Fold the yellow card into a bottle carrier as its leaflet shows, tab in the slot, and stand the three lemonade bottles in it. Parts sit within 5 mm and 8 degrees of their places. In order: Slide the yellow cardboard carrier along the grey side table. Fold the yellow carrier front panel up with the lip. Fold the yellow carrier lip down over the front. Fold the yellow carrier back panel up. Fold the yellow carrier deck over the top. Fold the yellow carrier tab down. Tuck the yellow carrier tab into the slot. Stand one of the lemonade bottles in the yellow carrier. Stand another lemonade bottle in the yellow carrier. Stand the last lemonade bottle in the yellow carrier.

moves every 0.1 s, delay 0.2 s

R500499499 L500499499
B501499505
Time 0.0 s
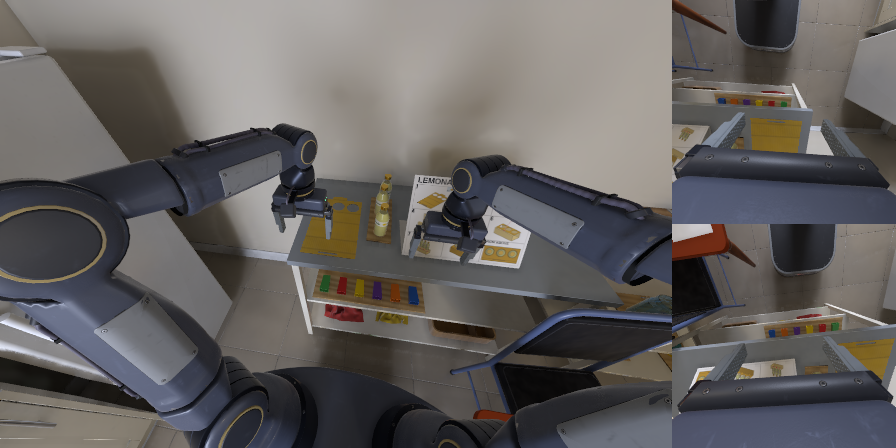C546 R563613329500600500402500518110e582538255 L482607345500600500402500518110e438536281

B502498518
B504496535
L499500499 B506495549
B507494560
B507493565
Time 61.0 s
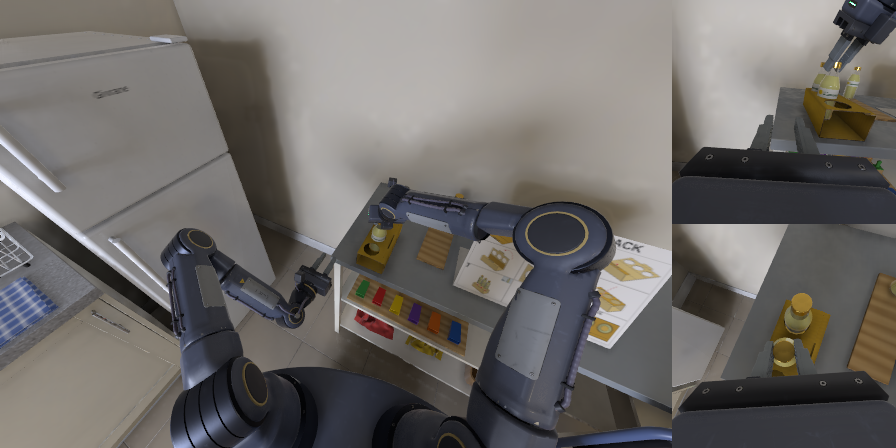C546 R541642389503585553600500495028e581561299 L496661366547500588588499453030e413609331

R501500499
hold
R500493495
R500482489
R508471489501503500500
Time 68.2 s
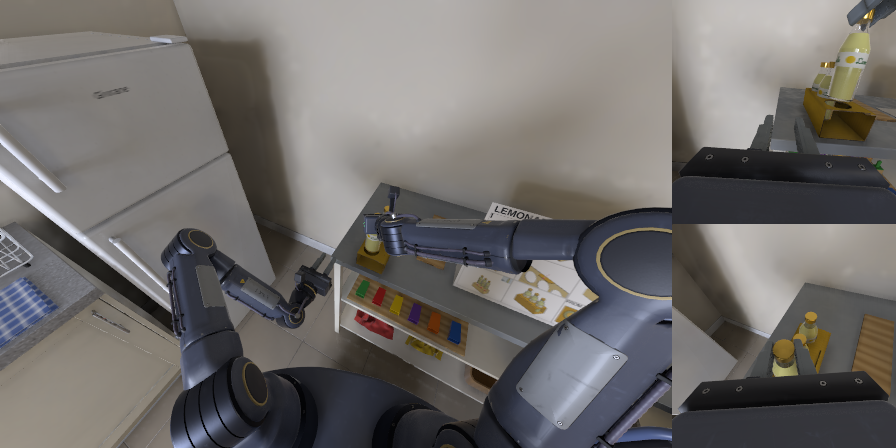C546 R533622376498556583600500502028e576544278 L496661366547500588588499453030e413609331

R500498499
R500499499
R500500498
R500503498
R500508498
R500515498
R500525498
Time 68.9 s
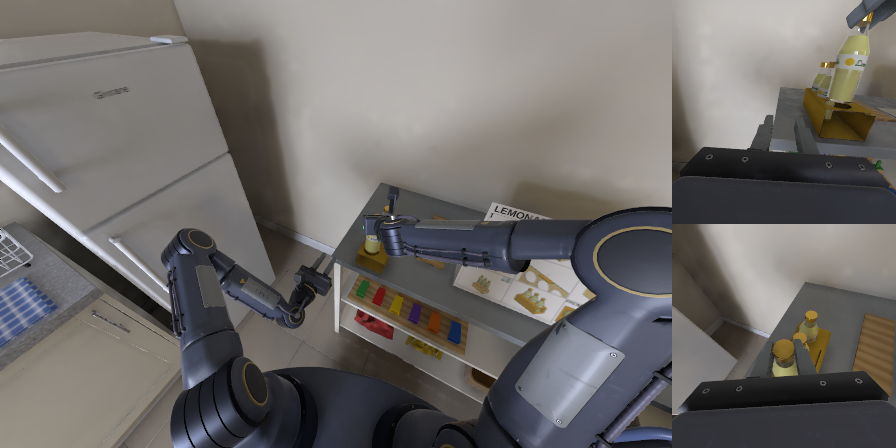C546 R533624376498556583600500502028e576544279 L496661366547500588588499453030e413609331

R500532498
R500530499
R500523499
R501514498
R501507498
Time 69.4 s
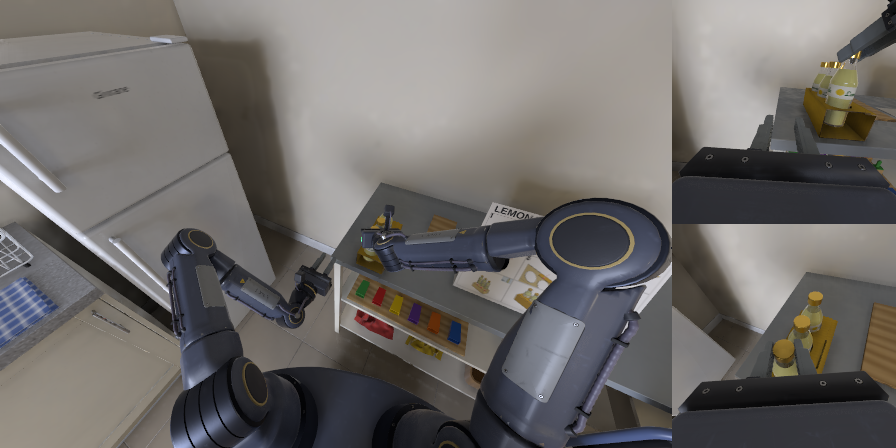C546 R533638375498556583600500502028e576550288 L496661366547500588588499453030e413609331

hold
hold
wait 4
R501499498
hold
hold
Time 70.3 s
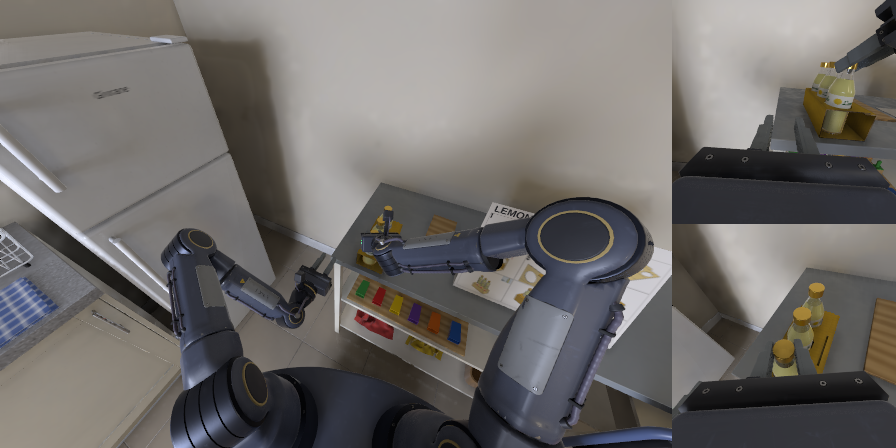C546 R533641375498556583600500502028e576552291 L496661366547500588588499453030e413609331

hold
R500499499500500500528
hold
hold
hold
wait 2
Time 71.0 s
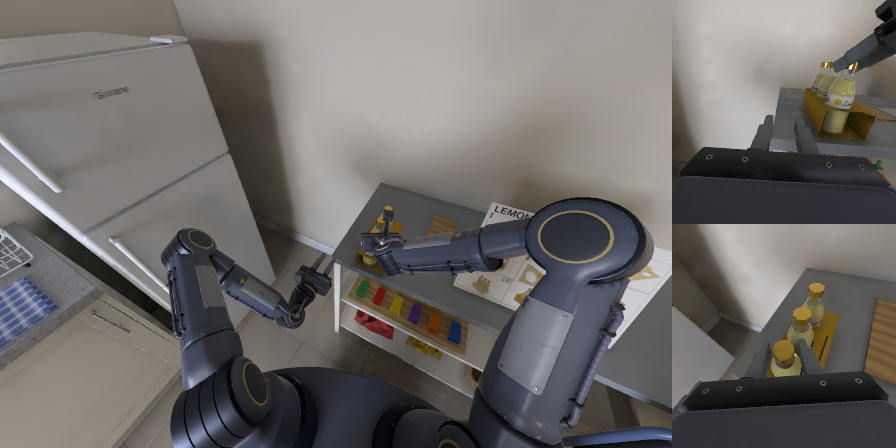C546 R533641375498556583600500502046e576552291 L496661366547500588588499453030e413609331

R501493489
R502482472
R507475459
R514478456
R521484458
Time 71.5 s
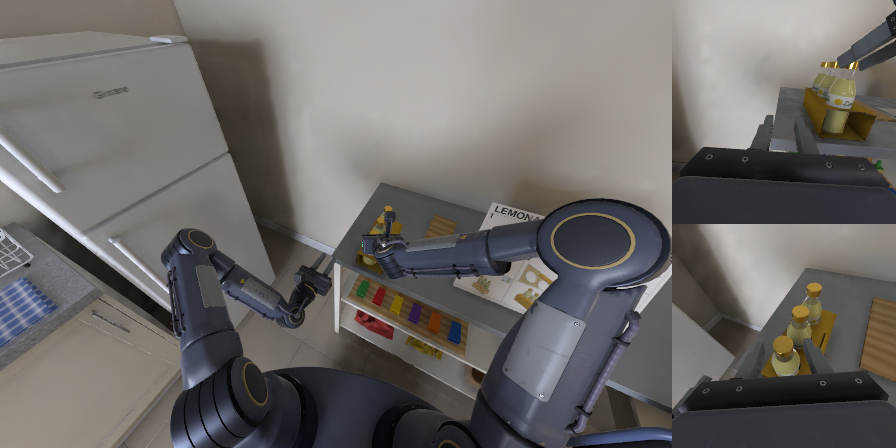C546 R534638370498556583600500502056e577549286 L496661366547500588588499453030e413609331

R527488459
R530489459
R530490459
R523493468
R512497484
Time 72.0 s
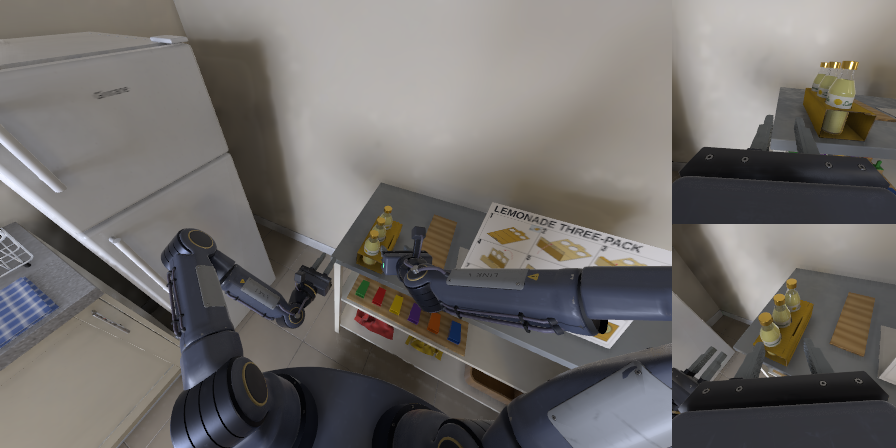C546 R545629348498556583600500502056e583539260 L496661366547500588588499453030e413609331

hold
hold
hold
hold
hold
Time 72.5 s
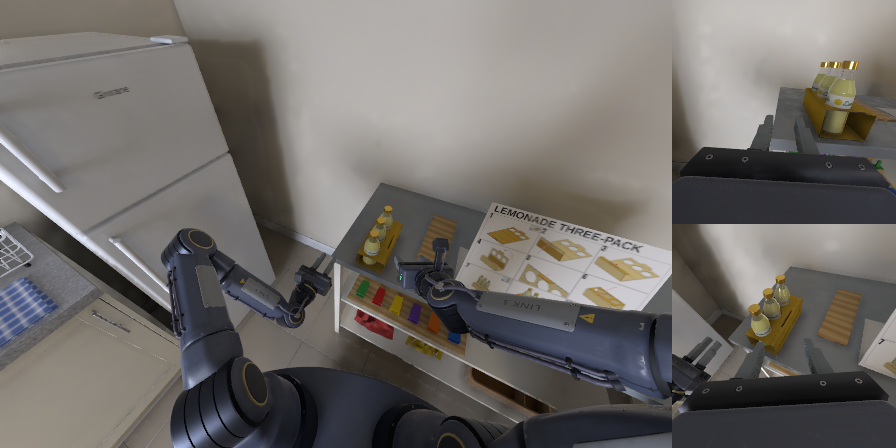C546 R551627340498556583600501502056e584537248 L496661366547500588588499453030e413609332

hold
hold
hold
hold
hold
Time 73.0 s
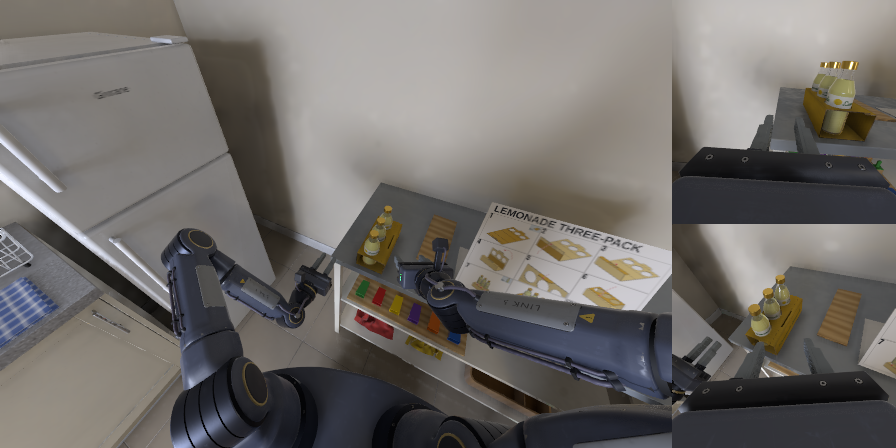C546 R551627340498556583600500502056e584537248 L496661366547500588588499453030e413609332

hold
hold
hold
hold
hold
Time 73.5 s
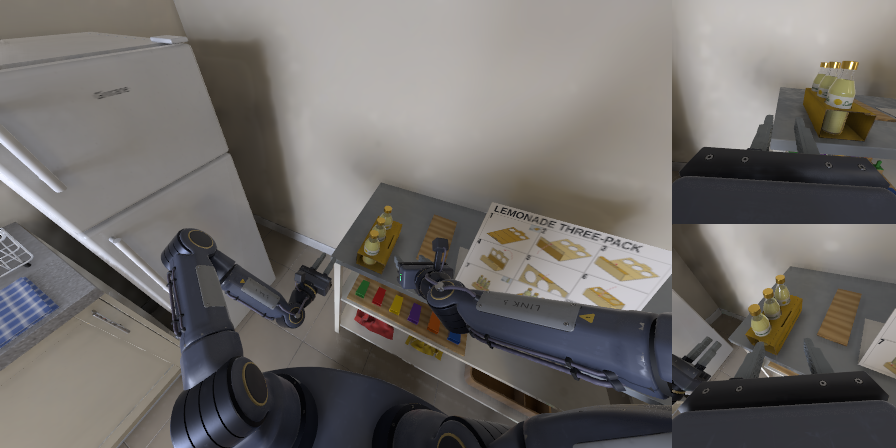C546 R551627340498556583600500502056e584537248 L496661366547500588588499453030e413609332

done
